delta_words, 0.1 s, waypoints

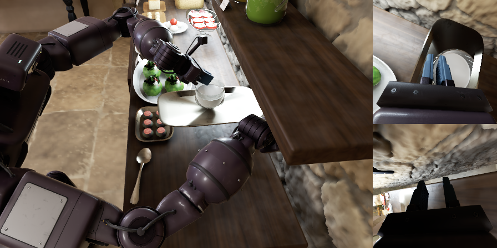R 273 598 619, 60 61 53, 7 61 -79, 32. L 71 556 866, 74 62 26, 34 -1 -94, 10. Camera 745, 0 66 75, 100 0 0

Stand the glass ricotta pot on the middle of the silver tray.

R down 2 tipaway 0 L down 10 near 13 cw 1 close 10
